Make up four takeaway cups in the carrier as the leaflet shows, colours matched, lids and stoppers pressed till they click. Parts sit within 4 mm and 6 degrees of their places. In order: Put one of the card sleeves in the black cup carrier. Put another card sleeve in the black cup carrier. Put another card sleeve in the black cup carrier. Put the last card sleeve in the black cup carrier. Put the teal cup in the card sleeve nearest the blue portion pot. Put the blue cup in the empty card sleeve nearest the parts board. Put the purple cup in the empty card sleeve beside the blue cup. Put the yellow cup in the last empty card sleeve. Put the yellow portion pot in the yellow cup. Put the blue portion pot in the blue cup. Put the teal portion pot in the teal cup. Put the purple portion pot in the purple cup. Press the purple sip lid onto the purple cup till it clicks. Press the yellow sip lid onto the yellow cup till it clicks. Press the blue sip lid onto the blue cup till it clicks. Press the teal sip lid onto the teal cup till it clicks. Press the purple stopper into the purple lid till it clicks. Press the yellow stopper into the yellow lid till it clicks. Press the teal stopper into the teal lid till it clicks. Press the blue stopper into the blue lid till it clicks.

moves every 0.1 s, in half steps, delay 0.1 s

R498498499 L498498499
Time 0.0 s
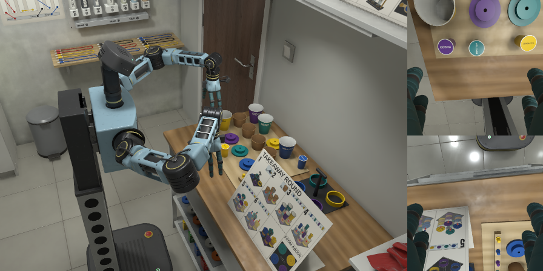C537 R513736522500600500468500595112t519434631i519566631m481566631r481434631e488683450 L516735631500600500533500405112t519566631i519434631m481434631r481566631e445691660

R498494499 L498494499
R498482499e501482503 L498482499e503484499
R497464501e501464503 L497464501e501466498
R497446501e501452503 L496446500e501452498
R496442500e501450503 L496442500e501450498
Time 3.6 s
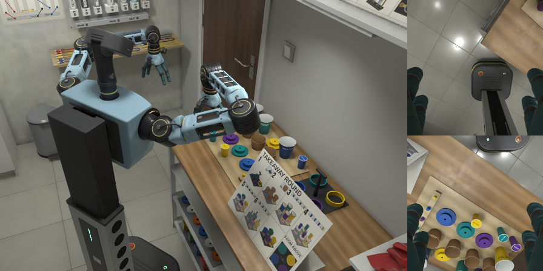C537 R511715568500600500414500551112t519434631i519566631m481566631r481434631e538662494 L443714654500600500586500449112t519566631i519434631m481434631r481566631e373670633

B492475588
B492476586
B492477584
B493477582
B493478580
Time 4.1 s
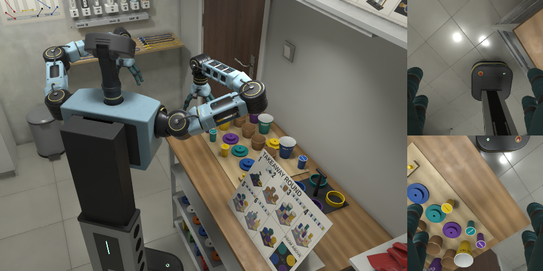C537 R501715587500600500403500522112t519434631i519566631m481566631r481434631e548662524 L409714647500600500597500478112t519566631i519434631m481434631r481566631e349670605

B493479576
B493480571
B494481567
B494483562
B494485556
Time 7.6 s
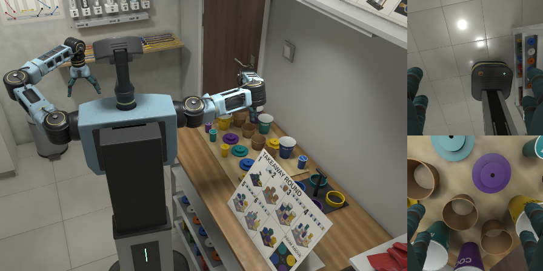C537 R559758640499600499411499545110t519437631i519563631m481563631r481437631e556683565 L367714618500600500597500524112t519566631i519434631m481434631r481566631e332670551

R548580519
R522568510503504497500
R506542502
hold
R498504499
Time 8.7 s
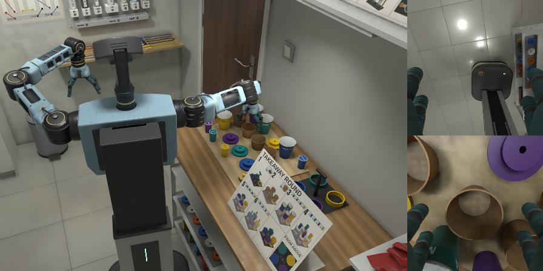C537 R567777644500600500413500550098t519443631i519558631m481558631r481442632e548689577 L367714618500600500597500524112t519566631i519434631m481434631r481566631e331670551

R499524497t500512500i500489500m500489500r500511500
Rt500512500i500489500m500489500r500511500
Rt500510500i500489500m500489500r500511500
Rt500505500i500496500m500496500r500509500
Rt500503500i500496500m500496500r500504500
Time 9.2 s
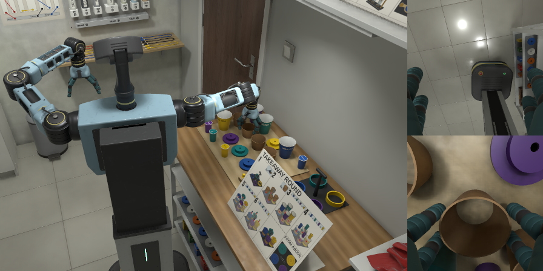C537 R567782644500600500413500550063t519462631i519541631m481541631r481458632e546692578 L367714618500600500597500524112t519566631i519434631m481434631r481566631e331670551

Rt500501500i500500499m500500499r500500499
Rt500502500i500496500m500496500r500502500
R497496497
R498494495t500503500i500496500m500496500r500503500
Ri500497500
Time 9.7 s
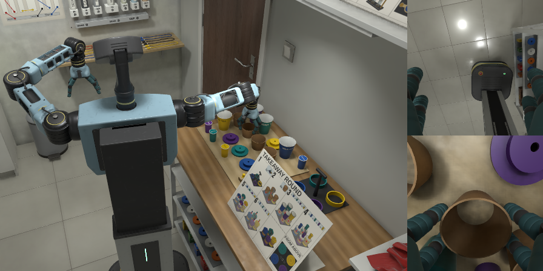C537 R567782644500600500413500550060t519463631i519539631m481539631r481462631e546692578 L367714618500600500597500524112t519566631i519434631m481434631r481566631e331670551

hold
R497498497
hold
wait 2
Re501514496
Re504520489
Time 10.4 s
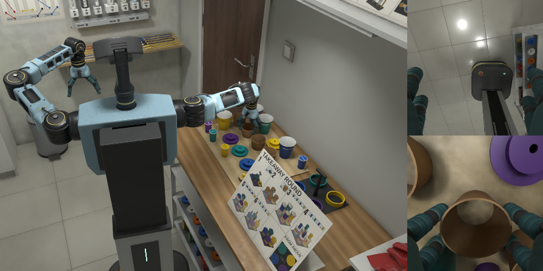C537 R567782644500600500413500550059t519463631i519539631m481538631r481462631e546692578 L367714618500600500597500524112t519566631i519434631m481434631r481566631e331670551

Re506528489
Re504526489
Re502526494
Re501526492
Re500528494
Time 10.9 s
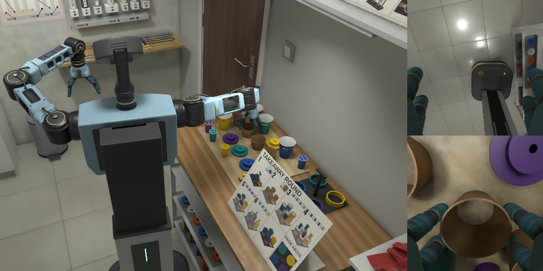C537 R567782643500600500413500550059t519464631i519539631m481538631r481462631e548696575 L367714618500600500597500524112t519566631i519434631m481434631r481566631e331670551

Re499528491
Re498528495
hold
hold
hold
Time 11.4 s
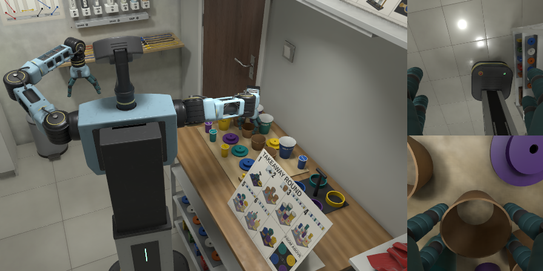C537 R567782643500600500413500550059t519464631i519539631m481538631r481462631e548701573 L367714618500600500597500524112t519566631i519434631m481434631r481566631e331670551

hold
hold
R499470497
R499442497
R500406494
R503386484
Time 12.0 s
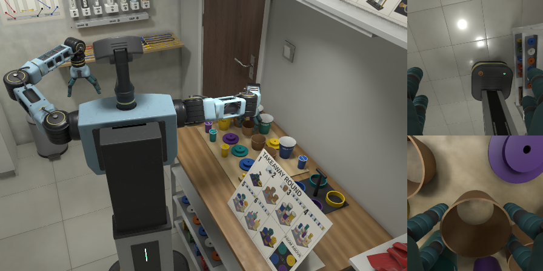C537 R567777644500600500413500550059t519464631i519539631m481538631r481462631e549699572 L367714619500600500597500524112t519566631i519434631m481434631r481566631e332670551

R517390457
R531410426
R545442397
R551468380499498502500
R554484371
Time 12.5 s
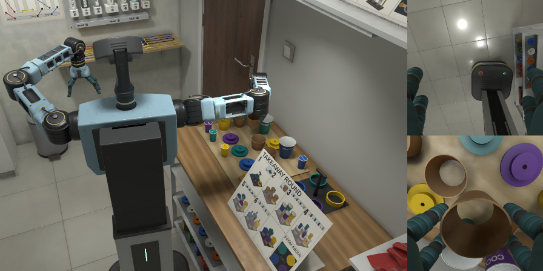C537 R572758631501600501413500550059t519464631i519539631m481538631r481462631e559688559 L367714618500600500597500524112t519566631i519434631m481434631r481566631e332670551

R555488369
R555490369497498501500
R557490370
R557490370497498501500
R557490370499498502500e490456420
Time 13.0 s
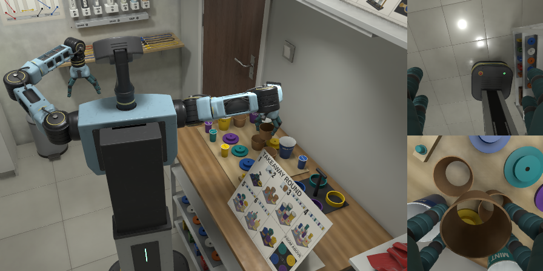C537 R586756601500600501412500548059t519464631i519539631m481538631r481462631e562670534 L367714618500600500597500524112t519566631i519434631m481434631r481566631e332670551

R557490370499498502500e488466421
R556490371e486474427
R554490371498496499500e482478430
R554490371e481484434
R554490373
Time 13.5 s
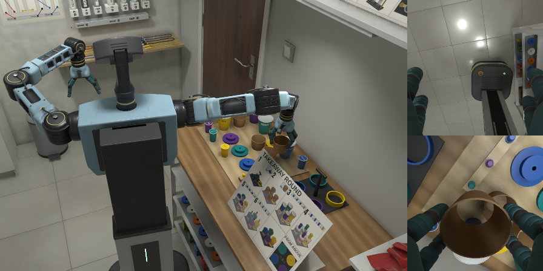C537 R597754577500600501411500546059t519464631i519539631m481538631r481462631e560664521 L367714618500600500597500524112t519566631i519434631m481434631r481566631e332670551

R556490373500498500500
R556490371
R556490371499498502500e484508450
R556492371498498499500e486514455
R556494373498498499500e489520460
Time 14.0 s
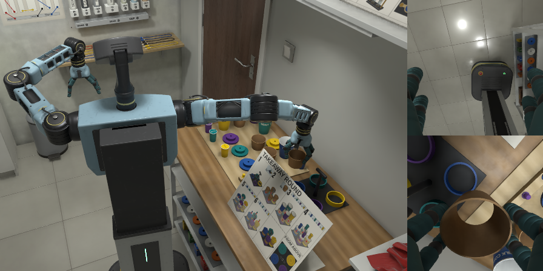C537 R609752550499600501411499545059t519464631i519539631m481538631r481462631e556663508 L367714618500600500597500524112t519566631i519434631m481434631r481566631e332670551

R554496373498498499500e489524464
R553500375
R550518382
R546536395
R533550425499498497500
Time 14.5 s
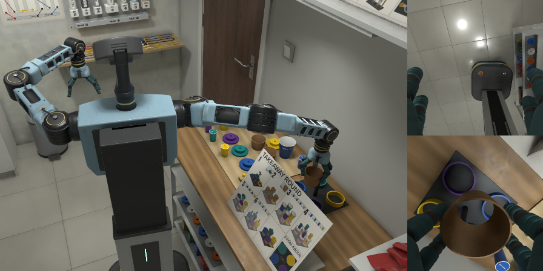C537 R621753523499600501410499544059t519464631i519539631m481538631r481462631e554669500 L367714618500600500597500524112t519566631i519434631m481434631r481566631e332670551

R518552455
R507538481
hold
hold
hold
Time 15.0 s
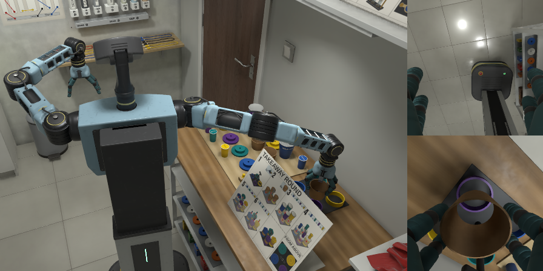C537 R625762515500600501410499543059t519464631i519539631m481538631r481462631e556677501 L367714618500600500597500524112t519566631i519434631m481434631r481566631e332670551

hold
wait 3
R500500500
hold
hold
hold
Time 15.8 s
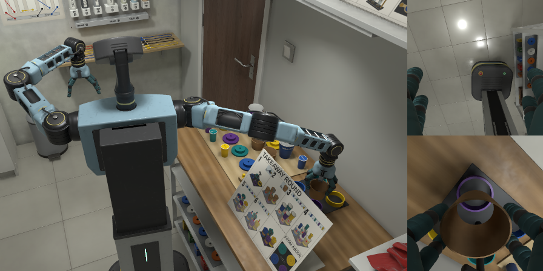C537 R625762516500600500410500543059t519464631i519539631m481538631r481462631e556677501 L367714618500600500597500524112t519566631i519434631m481434631r481566631e332670551

R497516497
R496536494
R496560494
R498572495
R498576495
R499570497500500500500
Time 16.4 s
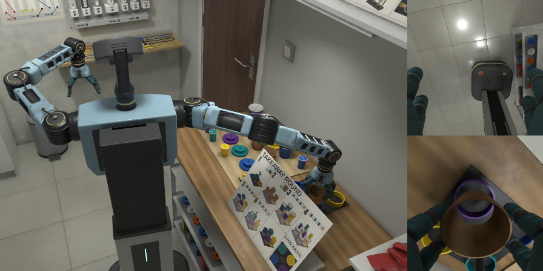C537 R624771515500600501410499543059t519464631i519539631m481538631r481462631e557682502 L367714618500600500597500524112t519566631i519434631m481434631r481566631e332670551

R499554497
R498538499
R499522497
hold
hold
